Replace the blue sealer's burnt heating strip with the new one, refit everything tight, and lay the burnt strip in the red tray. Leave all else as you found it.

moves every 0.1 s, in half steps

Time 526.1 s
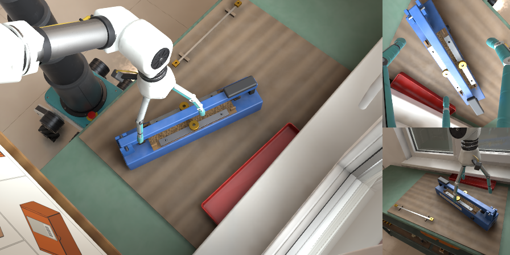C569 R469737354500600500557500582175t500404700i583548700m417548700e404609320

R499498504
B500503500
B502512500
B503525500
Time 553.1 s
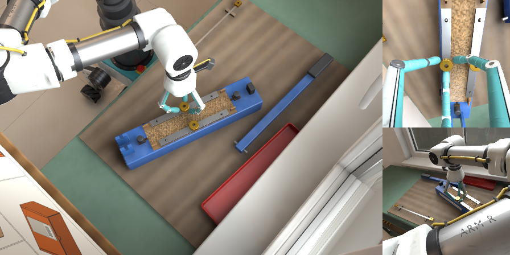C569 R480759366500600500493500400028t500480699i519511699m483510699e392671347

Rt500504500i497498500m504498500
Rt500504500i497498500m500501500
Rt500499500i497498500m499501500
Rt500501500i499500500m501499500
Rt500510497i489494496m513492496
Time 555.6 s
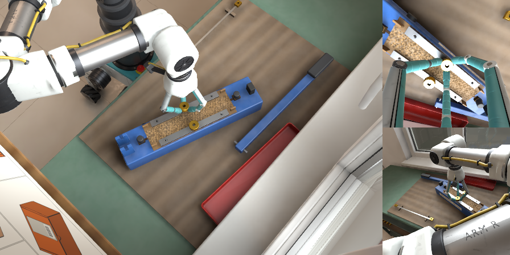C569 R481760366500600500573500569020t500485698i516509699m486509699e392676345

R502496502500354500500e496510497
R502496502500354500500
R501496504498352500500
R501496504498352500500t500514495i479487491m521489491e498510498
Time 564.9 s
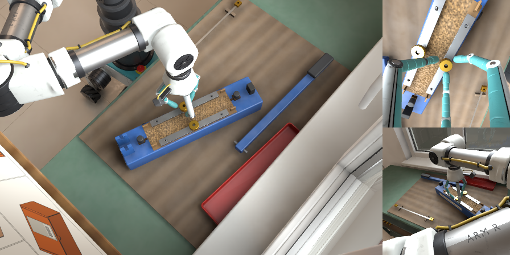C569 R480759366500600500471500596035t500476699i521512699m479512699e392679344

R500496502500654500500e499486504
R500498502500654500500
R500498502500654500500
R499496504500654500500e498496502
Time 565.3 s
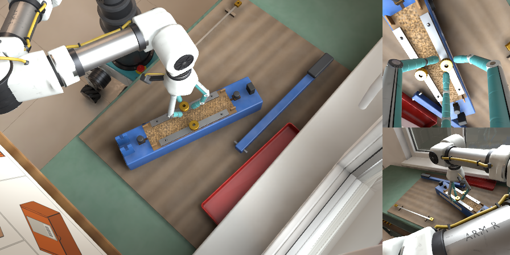C569 R481759366500600500556500583035t500476699i521512699m479512699e392677345

R499496504500654500500
R499498504500654500500e501486504
R499498504500654500500
R500498502500654500500
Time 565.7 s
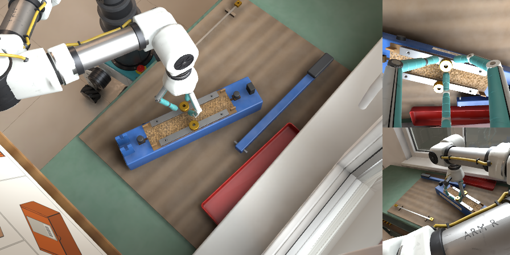C569 R481759366500600500600500510035t500476699i521512699m479512699e392675345

R500496502500654500500e497490504
R500498502500654500500
R500496502498654500500
R499496504498654500500e498494502
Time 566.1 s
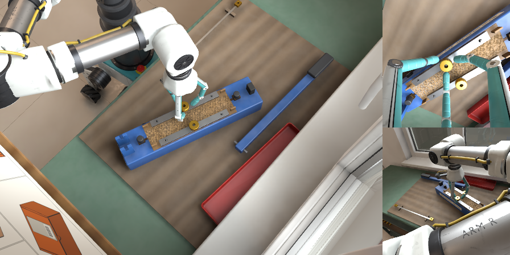C569 R480759366500600500570500429035t500476699i521512699m479512699e392673346

R499498504500654500500
R499498504500656500500e501486504
R500498502500656500500
R500498502498654500500t500504500i496498500m504498500
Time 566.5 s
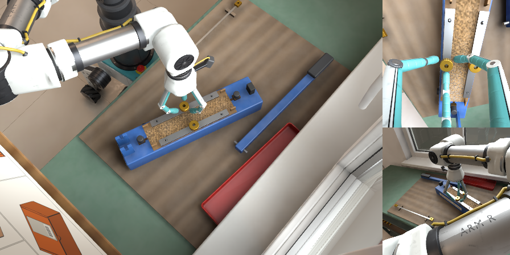C569 R480759366500600500489500401035t500476699i521512699m479512699e392671347

R500496502498654500500e495490503
R499498504500624500500t500504500i496498500m504498500
R499498504500576500500t500504500i496498500m504498500
R500496502500502500500t500504500i496498500m504498500
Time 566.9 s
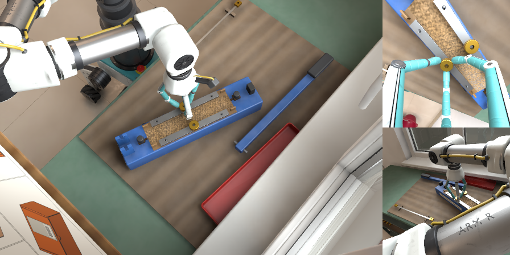C569 R480759366500600500431500427025t500481699i517510700m484509699e393669347

R500496502500430500500t500504500i500499500m504498500e496508497
R500498502500380500500t500503499i494497498m505497498
R500498502500354500500t500510496i486491494m514493494e493516494
R500498502500348500500t500512496i482489493m519493493
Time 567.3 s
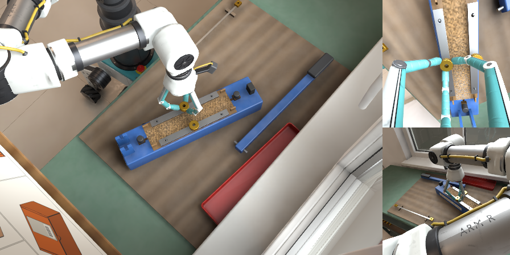C569 R480759366499600500489500401021t500483699i515509699m484506699e392671347

R500496502500346500500t500513496i483488493m520493493e493512496
R502496502500346500500t500514495i481487492m522493492
R502496502500346500500t500516495i478485491m524492491
R501496504500344500500t500517494i477485490m525491490e497516495
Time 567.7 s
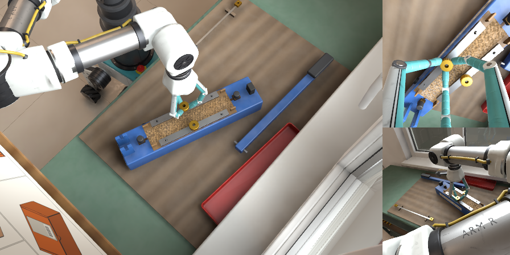C569 R480759366500600500570500428020t500484698i515509699m485506699e392673346

R501496504500344500500t500516494m526492490
R501496504500344500500e496510497
R501496504500346500500
R501496504502346500500e496510497
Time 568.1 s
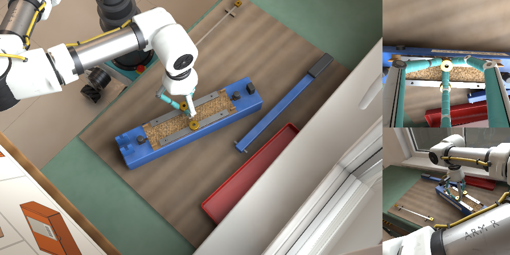C569 R480759366500600500600500509020t500484698i515509699m485507699e392675345

R501496504500346500500
R501496504500346500500
R501496506500346500500i477484490m526493490e500510498
R499496506500344502500
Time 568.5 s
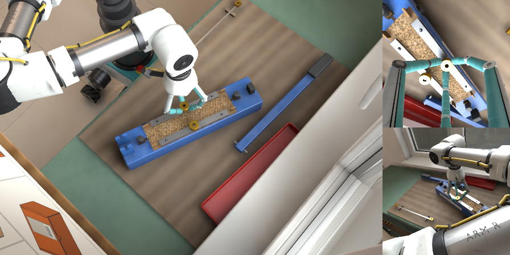C569 R481759366500600500556500583020t500484698i515509699m486507699e392677345

R499496506500344502500
R499496506500344500500e498512498
R499496506500346500500
R497496505500346500500t500516495m527494490
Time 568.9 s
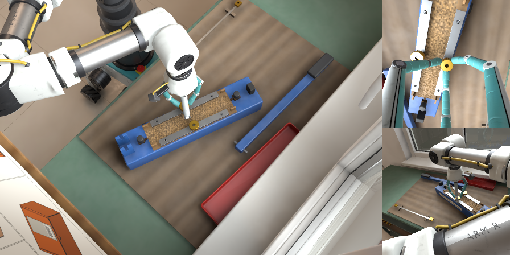C569 R481759366500600500470500595020t500484698i516508699m486507699e392678345

R497496504500346500500e498514498
R497496504500346500500
R497496504500346500500e496506499
R497496504500344500500
